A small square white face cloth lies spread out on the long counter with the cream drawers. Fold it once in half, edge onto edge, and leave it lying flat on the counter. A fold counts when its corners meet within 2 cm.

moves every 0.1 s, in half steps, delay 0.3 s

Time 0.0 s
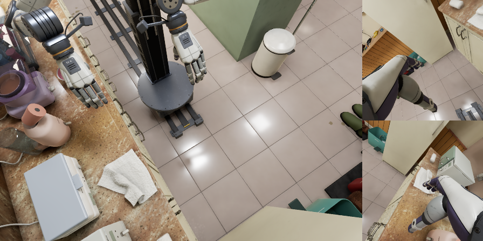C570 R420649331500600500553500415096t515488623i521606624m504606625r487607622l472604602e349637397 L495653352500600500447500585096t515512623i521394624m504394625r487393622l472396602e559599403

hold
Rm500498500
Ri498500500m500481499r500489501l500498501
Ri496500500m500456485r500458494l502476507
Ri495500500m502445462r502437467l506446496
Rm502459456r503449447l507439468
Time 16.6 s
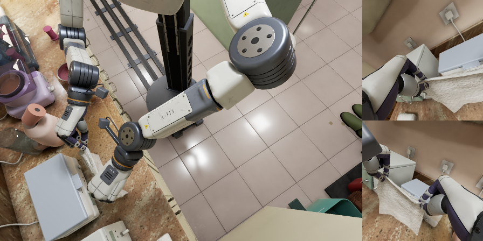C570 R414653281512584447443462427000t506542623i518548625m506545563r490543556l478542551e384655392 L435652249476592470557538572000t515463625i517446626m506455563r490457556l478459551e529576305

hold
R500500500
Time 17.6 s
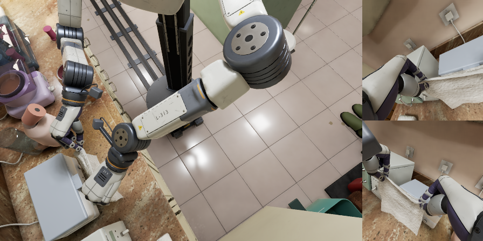C570 R413652281513584447442463427000t506542623i518548625m506545563r490543556l478542551e383655392 L434652249477593470558538573000t515463625i517446626m506455563r490457556l478459551e527575305

hold
hold
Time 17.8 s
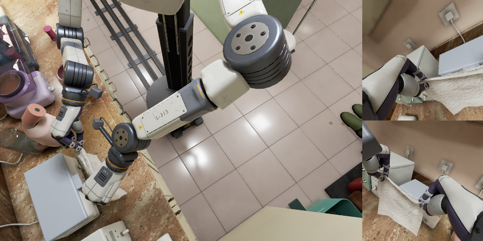C570 R413652281512584447442463427000t506542623i518548625m506545563r490543556l478542551e383655392 L434652249477593470558538573000t515463625i517446626m506455563r490457556l478459551e527575305

hold
hold
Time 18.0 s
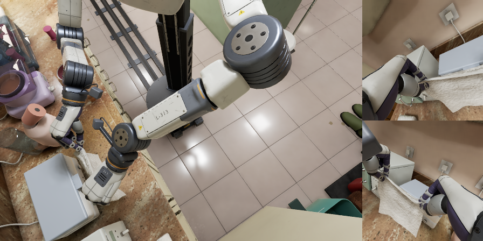C570 R413652281513584447442463427000t506542623i518548625m506545563r490543556l478542551e383655392 L434652249477593470558538573000t515463625i517446626m506455563r490457556l478459551e527575305

hold
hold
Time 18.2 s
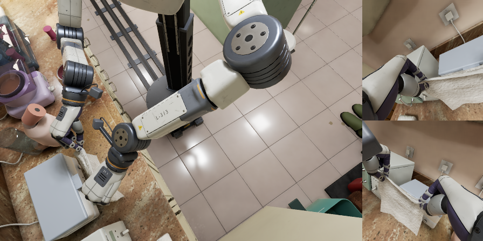C570 R413652281513584447442463427000t506542623i518548625m506545563r490543556l478542551e383655392 L434652249477593470558538573000t515463625i517446626m506455563r490457556l478459551e527575305

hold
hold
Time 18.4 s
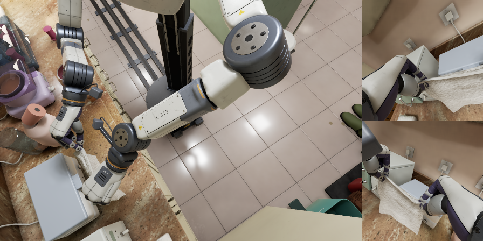C570 R413652281513584447442463427000t506542623i518548625m506545563r490543556l478542551e383655392 L434652249477593470558538573000t515463625i517446626m506455563r490457556l478459551e527575305

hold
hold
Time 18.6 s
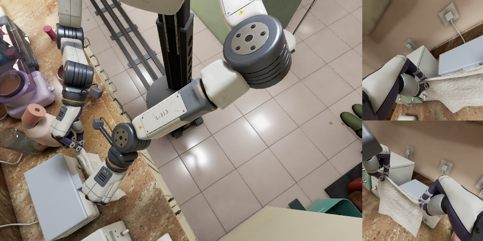C570 R413652281513584447442463427000t506542623i518548625m506545563r490543556l478542551e383655392 L434652249477593470558538573000t515463625i517446626m506455563r490457556l478459551e527575305

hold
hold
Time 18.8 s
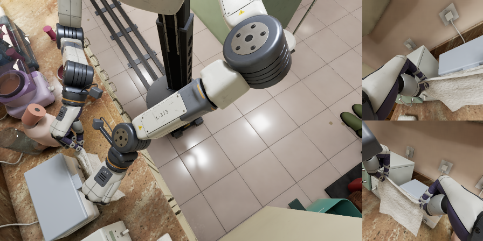C570 R413652281513584447442463427000t506542623i518548625m506545563r490543556l478542551e383655392 L434652249477593470558538573000t515463625i517446626m506455563r490457556l478459551e527575305

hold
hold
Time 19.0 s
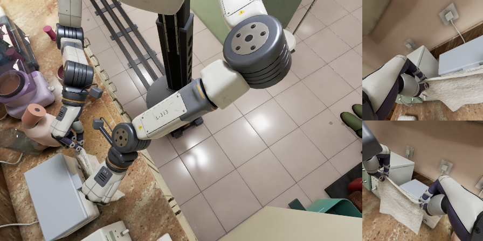C570 R413652281513584447442463427000t506542623i518548625m506545563r490543556l478542551e383655392 L434652249477593470558538573000t515463625i517446626m506455563r490457556l478459551e527575305

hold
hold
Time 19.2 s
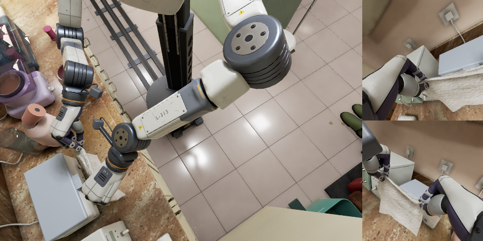C570 R413652281513584447442463427000t506542623i518548625m506545563r490543556l478542551e383655392 L434652249477593470558538573000t515463625i517446626m506455563r490457556l478459551e527575305

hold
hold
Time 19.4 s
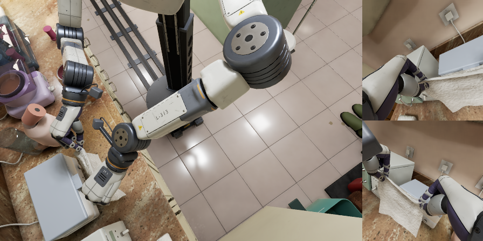C570 R413652281513584447442463427000t506542623i518548625m506545563r490543556l478542551e383655392 L434652249477593470558538573000t515463625i517446626m506455563r490457556l478459551e527575305

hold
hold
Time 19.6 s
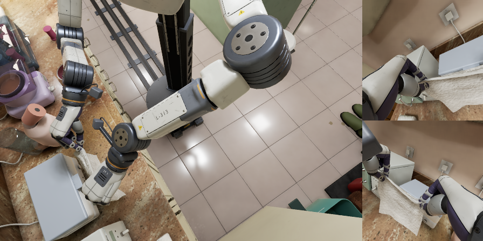C570 R413652281513584447442463427000t506542623i518548625m506545563r490543556l478542551e383655392 L434652249477593470558538573000t515463625i517446626m506455563r490457556l478459551e527575305

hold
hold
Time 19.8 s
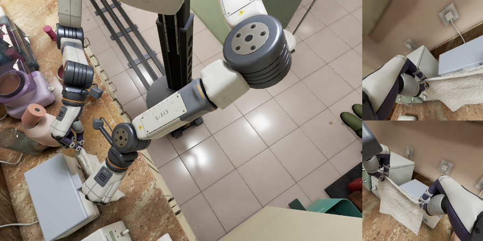C570 R413652281513584447442463427000t506542623i518548625m506545563r490543556l478542551e383655392 L434652249477593470558538573000t515463625i517446626m506455563r490457556l478459551e527575305

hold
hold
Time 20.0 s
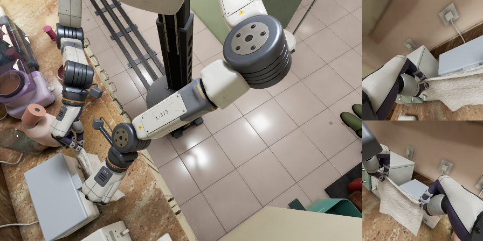C570 R413652281513584447442463427000t506542623i518548625m506545563r490543556l478542551e383655392 L434652249477593470558538573000t515463625i517446626m506455563r490457556l478459551e527575305

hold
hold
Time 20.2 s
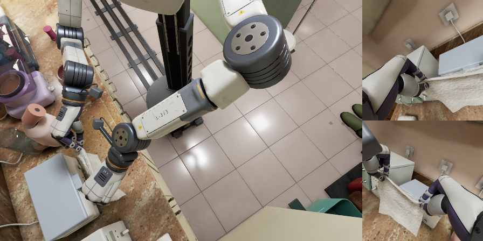C570 R413652281513584447442463427000t506542623i518548625m506545563r490543556l478542551e383655392 L434652249477593470558538573000t515463625i517446626m506455563r490457556l478459551e527575305

R496506499 L490504492
R493512496501500503500 L478508484503500499500
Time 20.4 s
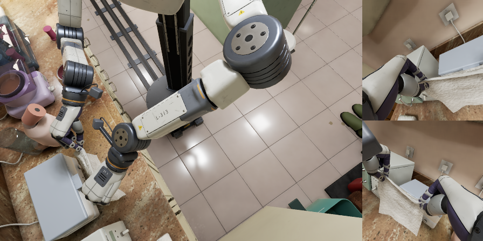C570 R413652281513584447442463427000t506542623i518548625m506545563r490543556l478542551e383655392 L434652249477593470558538573000t515463625i517446626m506455563r490457556l478459551e527575305

R489524494 L467514478
R487532494 L463520477
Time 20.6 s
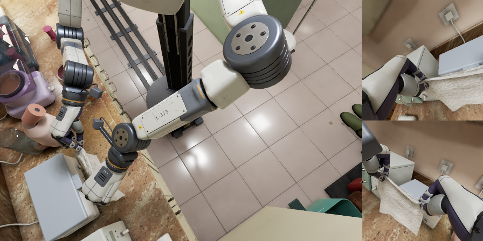C570 R413652281513584447442463427000t506542623i518548625m506545563r490543556l478542551e383655392 L434652248477593470558538573000t515463625i517446626m506455563r490457556l478459551e527575305

R489540496 L470526482
R496536499 L483524488
